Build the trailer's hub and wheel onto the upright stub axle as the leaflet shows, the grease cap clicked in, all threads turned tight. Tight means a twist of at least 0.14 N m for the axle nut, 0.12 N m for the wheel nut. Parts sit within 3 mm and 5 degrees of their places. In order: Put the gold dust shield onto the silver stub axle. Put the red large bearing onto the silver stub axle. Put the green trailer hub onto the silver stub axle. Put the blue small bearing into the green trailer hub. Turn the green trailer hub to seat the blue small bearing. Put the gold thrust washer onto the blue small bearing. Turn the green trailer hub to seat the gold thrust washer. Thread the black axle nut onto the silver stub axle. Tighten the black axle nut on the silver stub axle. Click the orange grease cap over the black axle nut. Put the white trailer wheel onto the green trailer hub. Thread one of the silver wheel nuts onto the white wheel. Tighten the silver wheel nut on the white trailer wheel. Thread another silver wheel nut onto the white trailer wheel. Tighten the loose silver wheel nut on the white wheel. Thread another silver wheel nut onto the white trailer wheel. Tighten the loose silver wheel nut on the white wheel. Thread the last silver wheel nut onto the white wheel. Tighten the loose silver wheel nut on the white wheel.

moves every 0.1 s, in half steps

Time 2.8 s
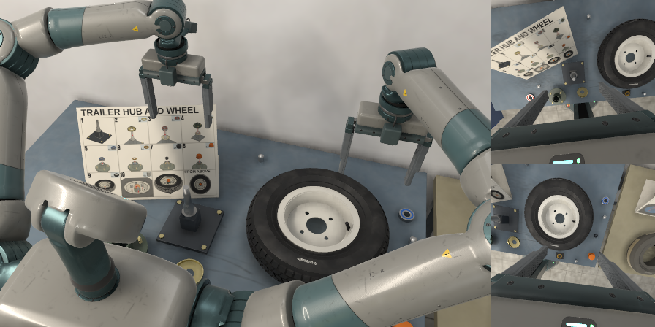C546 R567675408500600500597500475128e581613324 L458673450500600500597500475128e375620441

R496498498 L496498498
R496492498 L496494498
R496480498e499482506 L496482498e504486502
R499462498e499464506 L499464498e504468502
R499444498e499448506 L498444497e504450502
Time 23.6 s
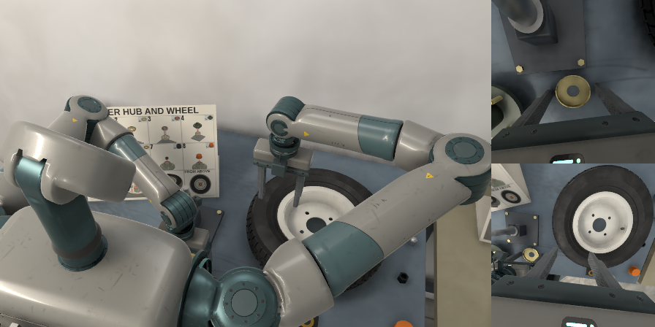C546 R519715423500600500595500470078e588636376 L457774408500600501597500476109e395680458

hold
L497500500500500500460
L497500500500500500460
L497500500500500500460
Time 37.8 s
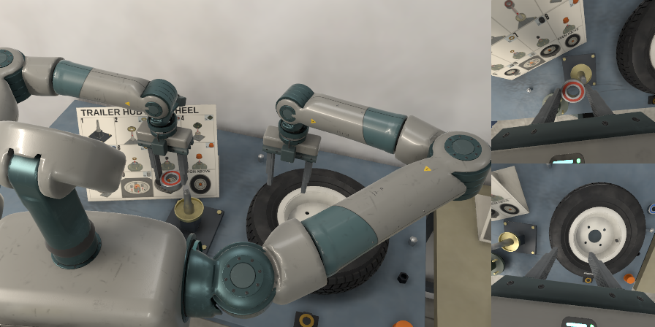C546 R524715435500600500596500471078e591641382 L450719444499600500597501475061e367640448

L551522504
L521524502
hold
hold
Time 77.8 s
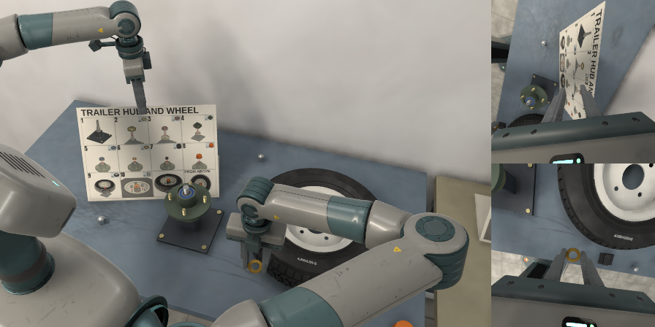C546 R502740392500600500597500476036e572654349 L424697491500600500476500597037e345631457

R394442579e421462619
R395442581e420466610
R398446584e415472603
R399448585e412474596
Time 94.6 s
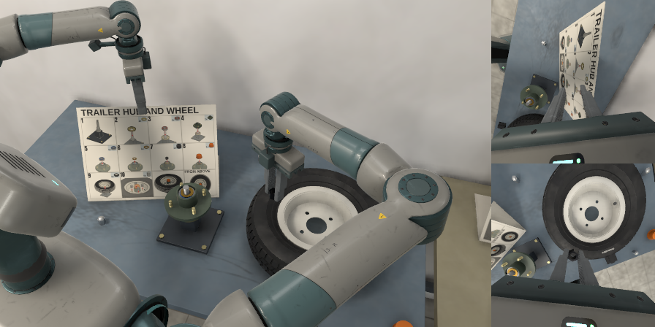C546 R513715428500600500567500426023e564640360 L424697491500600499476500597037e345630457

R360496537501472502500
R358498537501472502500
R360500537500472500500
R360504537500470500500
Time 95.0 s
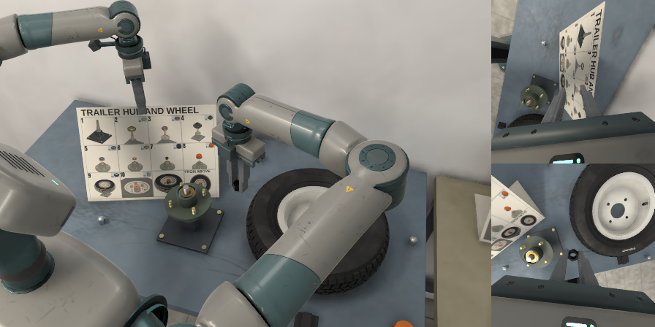C546 R490714434500600500578500437023e551639375 L423697491500600499476500597037e345630457

R360508537501472502500e399508585
R362514536501472502500e397512579
R370520533501472502500e397514572
R384528529501474502500
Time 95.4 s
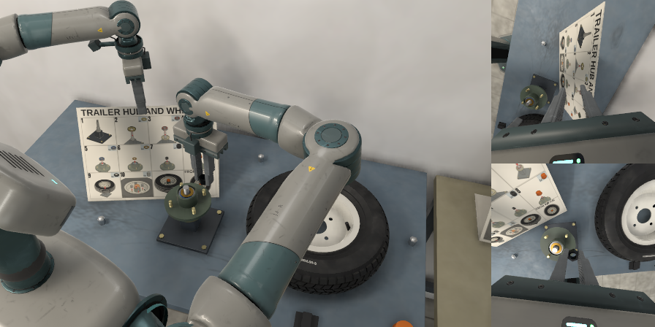C546 R468716441500600499587499451023e534640389 L423697491500600499476500597037e345630457

R416536521503480500500
R451538512503488500500
R480528503
hold
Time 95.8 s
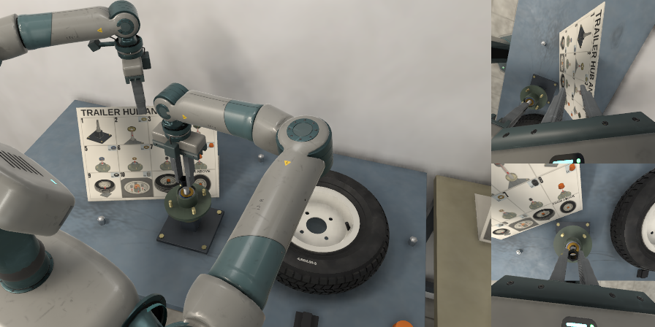C546 R457722444501600500591499458023e525644395 L423697491500600499476501597037e345630457

hold
hold
hold
hold
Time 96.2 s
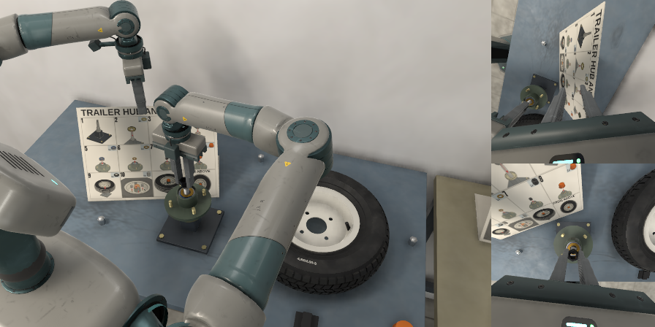C546 R456723444500600500591500459023e525644395 L423697491500600499476500597037e345630457

R500498497
hold
R503498498
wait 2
R502508496
R502518496
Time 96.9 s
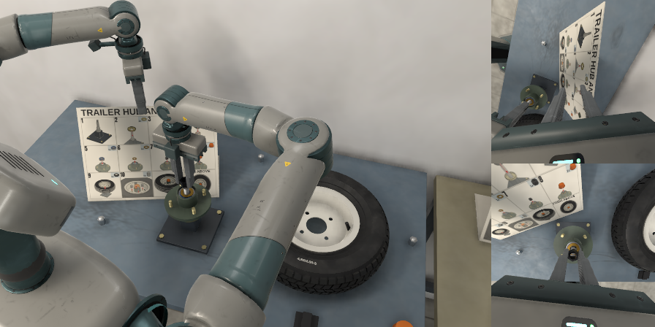C546 R457723444500600500591500459023e525644395 L423697491500600499476500597037e345630457

R502526496
R502528496
R502526496
R502522496
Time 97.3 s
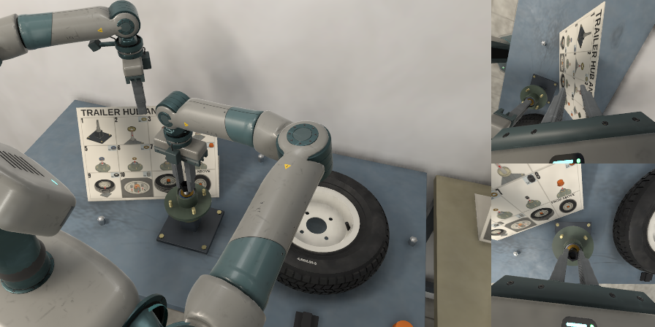C546 R457728444500600500591500459023e525647395 L423697491500600499476500597037e345630457

R502514496
hold
hold
R502500496500546500500
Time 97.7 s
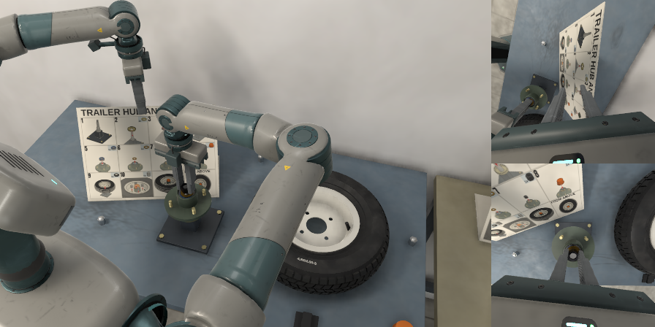C546 R457730444500600501591500459023e526648395 L423697491500600499476500597037e345630457

R502500496500592500500
R502500496500630500500
R502500496500644500500e492492503
R502500496498648501500
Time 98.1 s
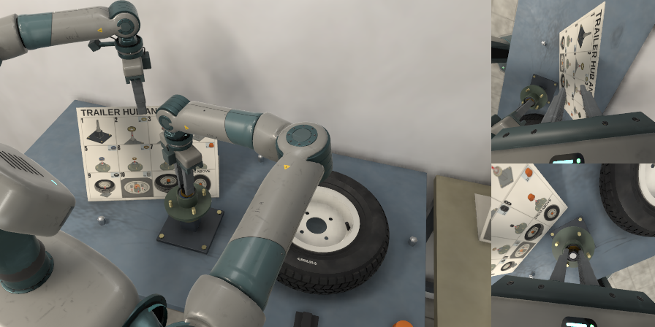C546 R457730444500600501553500415023e525647395 L423697491500600499476500597037e345630457

R500500497498648501500
R500500497500648500500e490484503
R500500497500648500500
R500500497500648500500
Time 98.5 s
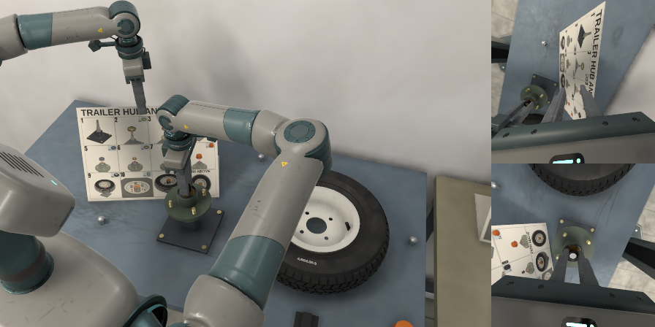C546 R457730444500600500473500404023e524644395 L423697491500600499476500597037e345630458

R500500497500646500500
R500500497500646500500
R502500499500648500500
R502500499500648500500e491484502
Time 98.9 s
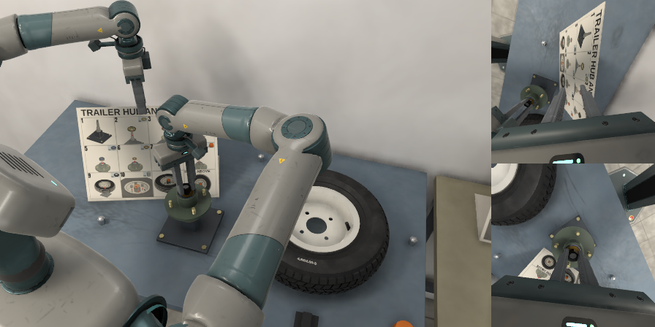C546 R457730444500600500411500455023e523642395 L423697491500600499476500597037e345631457

R502500499500648500500
R502500499500648500500
R502500499500648500500e490478500
R502500499500648500500
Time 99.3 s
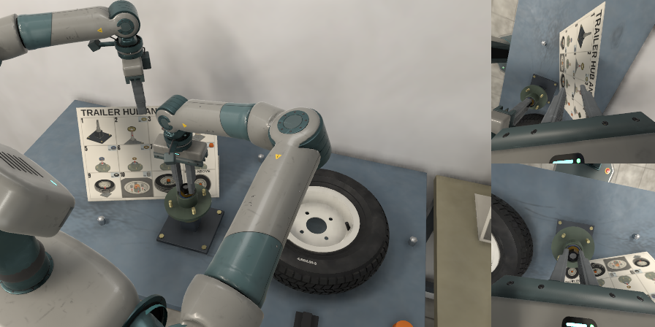C546 R457730444500600500407500536023e522638395 L423697491500600499476500597037e345630458

R502500499500648500500
R503500498500648500500
R503500498500648500500
R503500498500648500500e480468500
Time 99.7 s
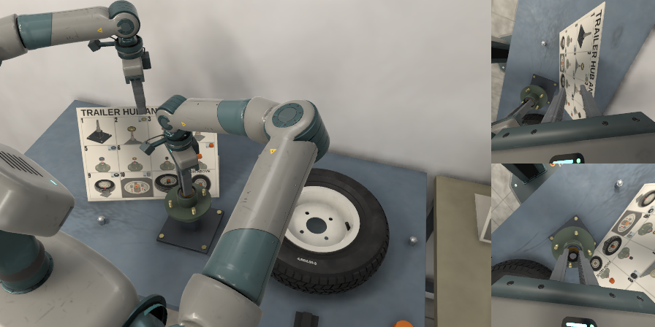C546 R456730444500600500454500589023e520634395 L423697491500600499476500597037e345630458

R503500498500640500500
R503498498500602500500
R503500498500556500513
hold
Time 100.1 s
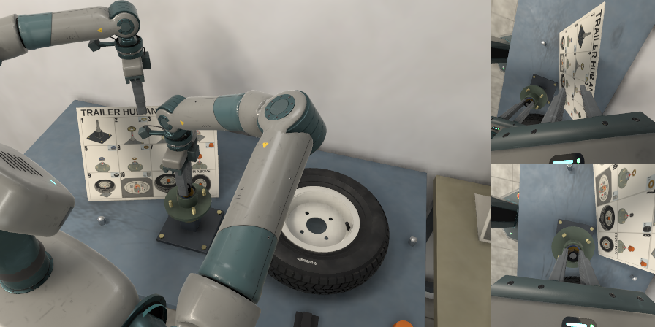C546 R457730444500600500526500597037e518629395 L423697491500600499476500597037e345630458

hold
hold
R500496497500492500500
R500496497500454500500
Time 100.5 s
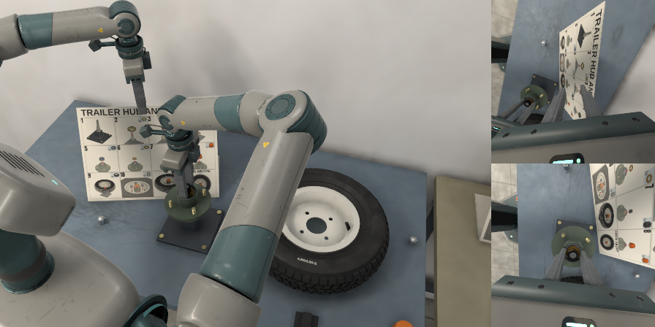C546 R457730444500600500528500596036e518629395 L424697491500600499476500597037e345630458

R500498497500408500500
R500498497500374500500
R502498496500358500500
R500498497500354500500
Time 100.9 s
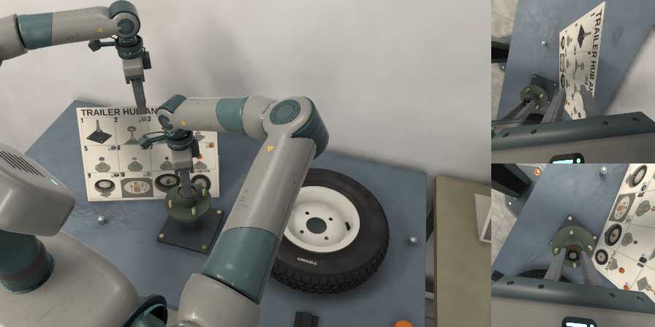C546 R457730444500600500469500595036e520633395 L424697491500600499476500597037e345630457

R502498496500352500500
R500498497501352502500
R500498497501352502500
R500498497501352502500
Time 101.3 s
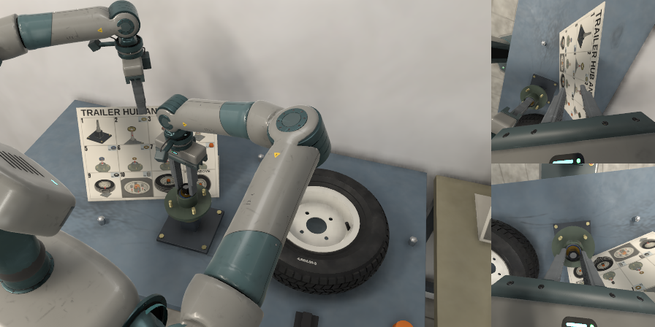C546 R457730444500600499409500541036e522638395 L423697491500600499476500597037e345630457

R500500497501350502500e508526501
R500498497500350500500
R500498497500352500500
R500498497500352500500
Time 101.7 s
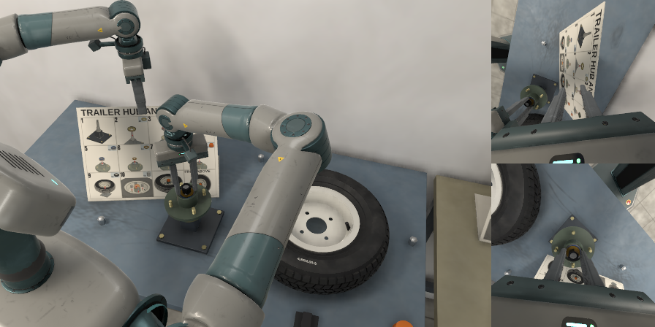C546 R457730444500600499409500460036e523642395 L423697491500600499476500597037e345630457

R502498499501352502500
R502498496501352502500
R500498497501352502500e501516502
R502500496500352500500
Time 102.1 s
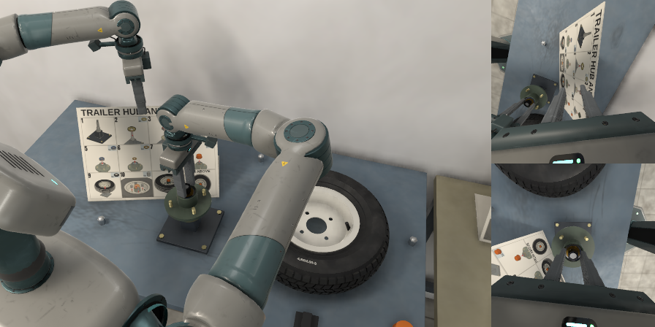C546 R457730444500600500468500405036e525645395 L423697491500600499476500597037e345630457

R500498497500352500500
R500498497500350500500
R500498497500358500500
R500500497500398500500
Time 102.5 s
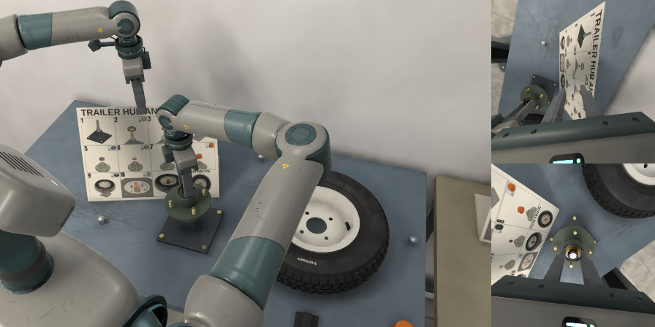C546 R457730444500600500540500408036e525647395 L423697491500600499476500597037e345631457

R500498497500444500500
hold
hold
hold
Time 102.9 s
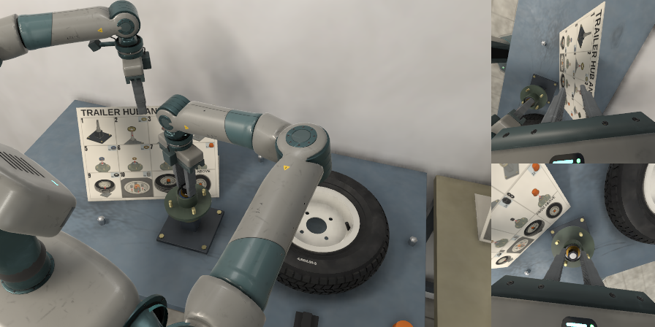C546 R457730444500600500569500427036e525648395 L423697491500600499476500597037e345631457

hold
R500498497500500500464
hold
hold
hold
